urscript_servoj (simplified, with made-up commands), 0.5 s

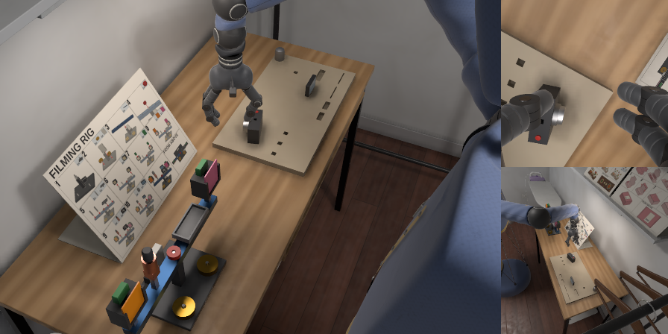R joints 107 39 -115 103 -73 9 111, 770 -241 156, 0 1 -100, 75 66 1, 65, tips 0 -44 177, 15 43 178, -15 43 178. Torso joints 714. Base. Camera 21 590 1156, 43 -52 -73, -77 -64 0
servoj([1.8610, 0.6886, -2.0117, 1.8008, -1.2682, 0.1552, 1.9400])
rq_move(147)
set_thumb([0.000, -0.044, 0.177])
set_index([0.015, 0.043, 0.178])
set_middle([-0.015, 0.043, 0.178])
set_torso([0.714])
set_base([0.000, 0.000, 0.0000])

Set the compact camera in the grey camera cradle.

servoj([1.8388, 0.7914, -2.0596, 1.7682, -1.2457, 0.1164, 1.9705])
rq_move(146)
